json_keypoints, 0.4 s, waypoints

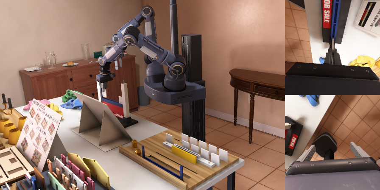R 269 -412 297, 0 0 -100, -52 -85 0, 110. L 467 -141 200, 8 -23 -97, 93 36 0, 5. Base. Camera 865 1778 737, -32 -90 -29, -93 35 -7
{"right": {"points": [269.3, -412.4, 416.9, 303.5, -357.0, 296.9, 235.2, -467.7, 296.9]}, "left": {"points": [456.7, -114.4, 316.5, 478.3, -137.0, 200.0, 455.3, -145.9, 200.1]}, "base": [0.0, 0.0, 0.000]}

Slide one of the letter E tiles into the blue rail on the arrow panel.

{"right": {"points": [269.2, -412.1, 416.9, 303.5, -356.9, 296.9, 235.3, -467.5, 297.0]}, "left": {"points": [458.3, -117.8, 310.2, 477.4, -141.3, 193.6, 458.6, -148.4, 193.7]}, "base": [0.2, 0.1, 0.000]}
